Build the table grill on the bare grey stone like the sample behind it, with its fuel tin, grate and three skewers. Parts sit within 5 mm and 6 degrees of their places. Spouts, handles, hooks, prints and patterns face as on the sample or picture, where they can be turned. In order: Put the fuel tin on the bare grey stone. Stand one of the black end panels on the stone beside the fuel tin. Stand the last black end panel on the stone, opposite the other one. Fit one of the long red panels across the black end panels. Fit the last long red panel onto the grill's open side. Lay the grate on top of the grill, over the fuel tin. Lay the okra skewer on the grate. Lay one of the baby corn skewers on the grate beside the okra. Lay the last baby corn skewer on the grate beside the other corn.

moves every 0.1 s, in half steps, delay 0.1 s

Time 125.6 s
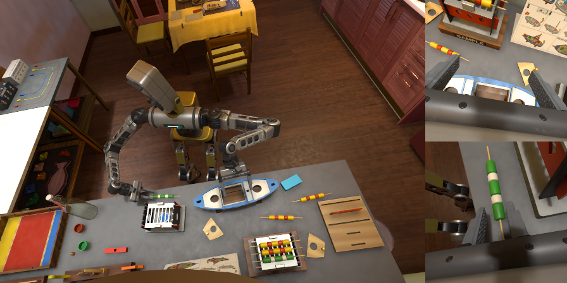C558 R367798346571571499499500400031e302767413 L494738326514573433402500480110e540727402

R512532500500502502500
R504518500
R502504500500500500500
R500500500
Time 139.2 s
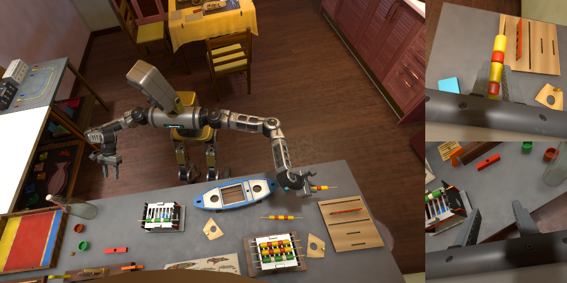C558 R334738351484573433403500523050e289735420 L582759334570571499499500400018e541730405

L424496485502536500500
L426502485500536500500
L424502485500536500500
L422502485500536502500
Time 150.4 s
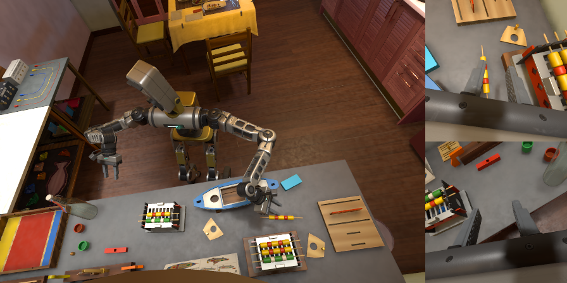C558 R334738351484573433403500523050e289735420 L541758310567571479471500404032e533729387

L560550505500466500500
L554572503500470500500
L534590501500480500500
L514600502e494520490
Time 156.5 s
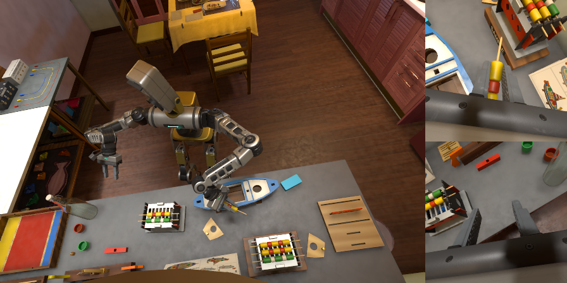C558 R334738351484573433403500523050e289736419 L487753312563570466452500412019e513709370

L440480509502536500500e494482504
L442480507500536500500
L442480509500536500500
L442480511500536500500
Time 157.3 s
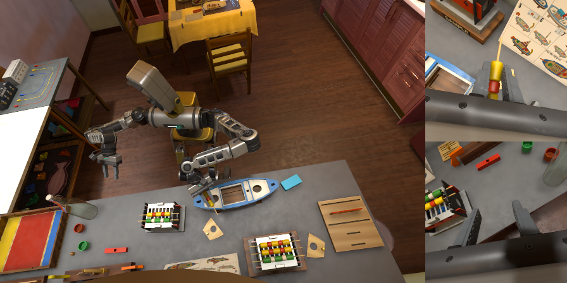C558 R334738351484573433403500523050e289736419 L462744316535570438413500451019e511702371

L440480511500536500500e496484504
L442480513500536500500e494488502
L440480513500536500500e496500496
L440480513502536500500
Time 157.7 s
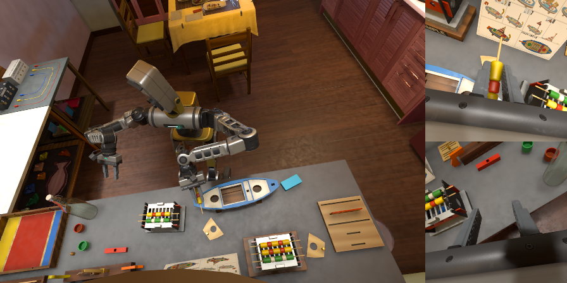C558 R334738351484573433403500523050e289736419 L448740318517570431403500477019e510700372

L440480513502536500500
L440480515500538500500
L442482515500538500500
L444484513500536502500
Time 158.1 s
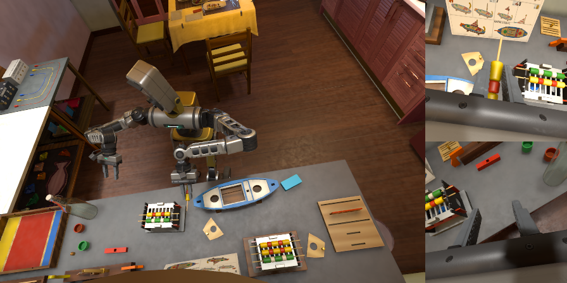C558 R334738351484573433403500523050e289736419 L435735321497571429400501504019e508700371

L446486511500536502500
L448490511500536500500
L450496509500536500500
L452502507500536500500e498506496
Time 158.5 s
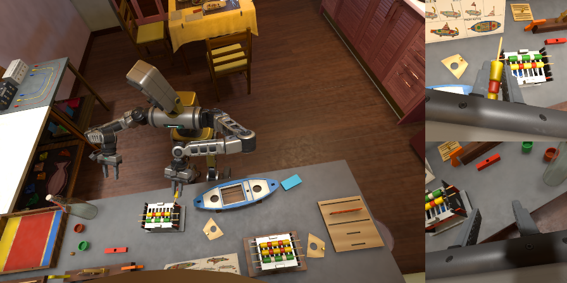C558 R334738351484573433403500523050e289736419 L423732324478570433405500531019e507700369

L456504505500538500500
L460506505500538500500
L464512503500536500500
L466518501500536500500
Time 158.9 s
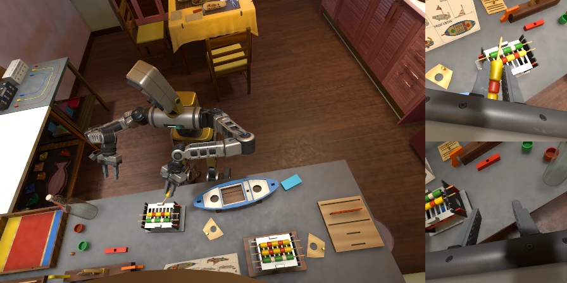C558 R334738351484573433403500523050e289736419 L413733325460571441418501557019e506703368

L466522499500536500500
L470524496500536500500
L474530494500538500500
L476534492500538500500
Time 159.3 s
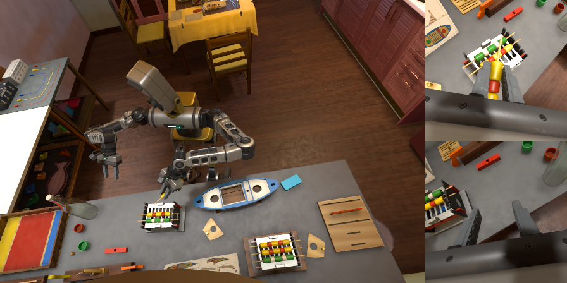C558 R334738351484573433403500523050e289736419 L406738325446571454436501577019e506708365

L480536492500536500500
L480536492500536500500
L480538492500536500500e488530486
L482540490500538500500
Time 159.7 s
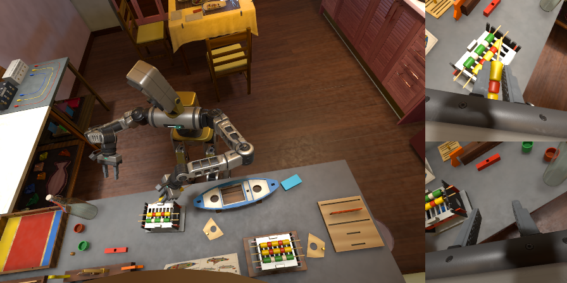C558 R334738351484573433403500523050e289736419 L401745323436571471460500592019e504716362

L482540492500538500500
L484538492500536500500
L484534494498532500500
L486528494498528500500
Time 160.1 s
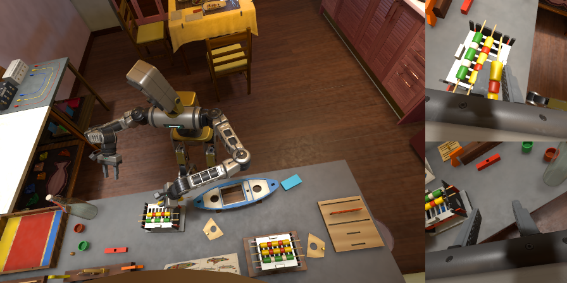C558 R334738351484573433403500523050e289736420 L397754321430571491486500599019e500724359

L492516496500516500500
hold
hold
hold
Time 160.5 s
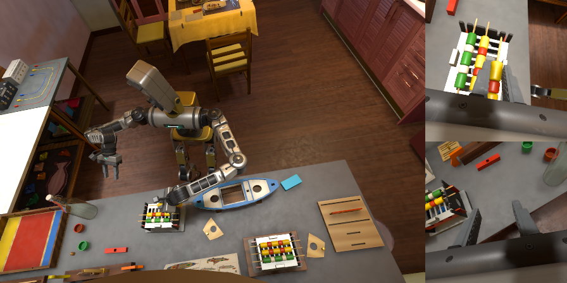C558 R334738351484573433403500523050e289736420 L395758320429571500499500600019e496728357

L482504498
L462510499
L442514501500500498500
L430518501
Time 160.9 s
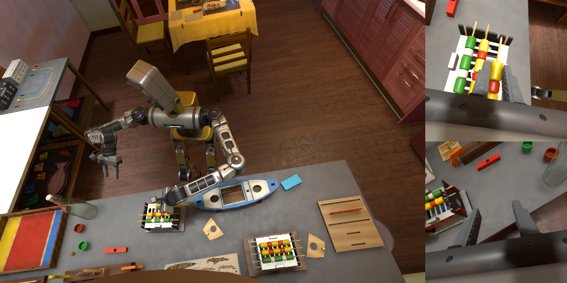C558 R334738351484573433403500523050e289736420 L392759320429571499499500600019e493728356

L432524499
L442530499
L466534501
L488538500
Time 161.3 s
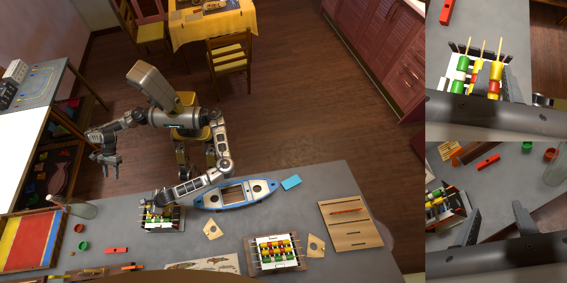C558 R334738351484573433403500523050e289736419 L377764320430571500499500600019e480730353

L500534500
L502530500
L502524500
L500522500
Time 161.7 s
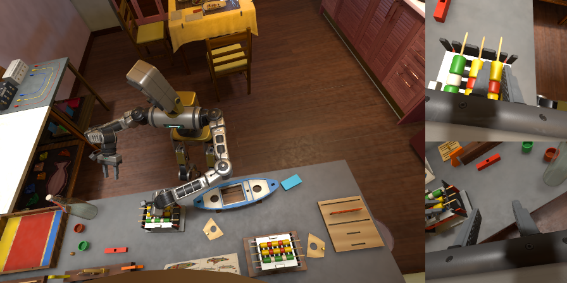C558 R334738351484573433403500523050e289736419 L376771320430571499499500600019e479733353

L500514500
hold
hold
L500502502500500498505
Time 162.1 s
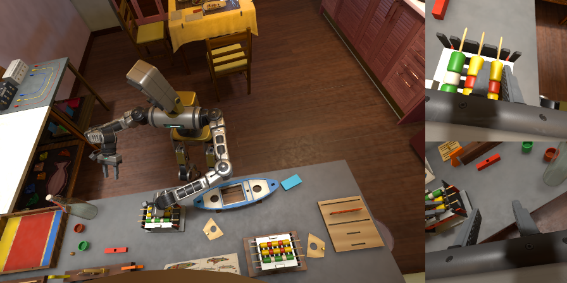C558 R334738352484573433403500523050e289736420 L376774320430571499499500600019e479735353

L500500502
L500498500498500500500
L502494500
L502480500
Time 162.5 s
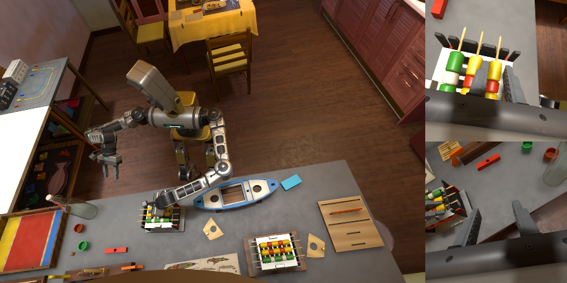C558 R334738351484573433403500523050e289736420 L376774320430571499499501600024e479735353

L502460500500500500511
L510444498
L526438492500500500535e520464504
L552440489
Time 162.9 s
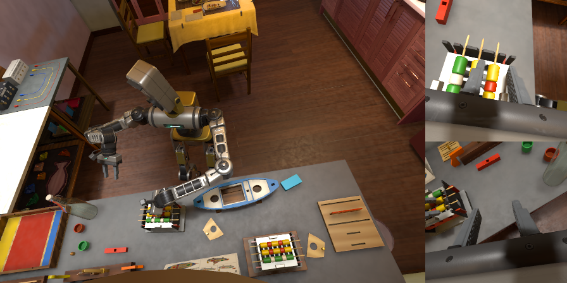C558 R333738352484573433403500523050e289736420 L377766320430571498499501600035e480731353

L576444485502500500523
L588446481
L590446479
L586446481
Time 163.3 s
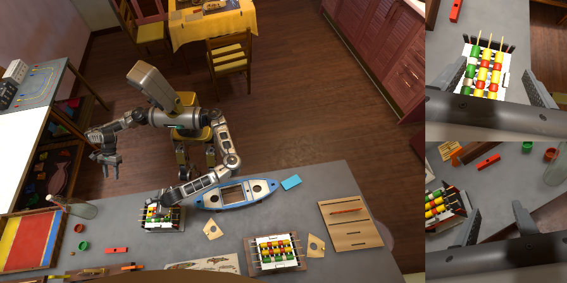C558 R334738351484573433403500523050e289736419 L392754317430571499499500600088e491726355

L580452483
L562462485
L542474489
L520488496500500500500
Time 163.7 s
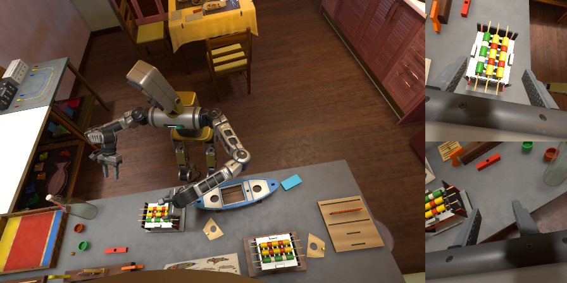C558 R334738351484573433403500523050e289736419 L409743313430571499499501600088e500723359

hold
hold
hold
hold
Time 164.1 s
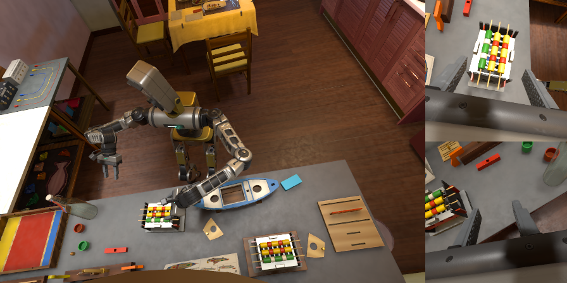C558 R334738351484573433403500523050e289736419 L411742313430571499499501600088e501723360

hold
hold
hold
hold
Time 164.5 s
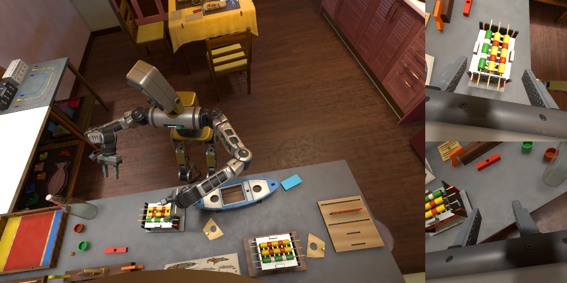C558 R334738351484573433403500523050e289736419 L411742313430571499499501600088e501723360

hold
hold
hold
hold
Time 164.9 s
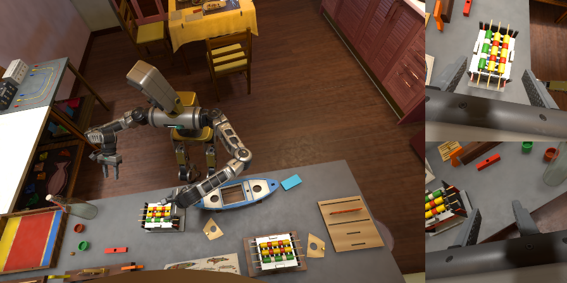C558 R334738351484573433403500523050e289736419 L411742313430571499499501600088e501723360

done
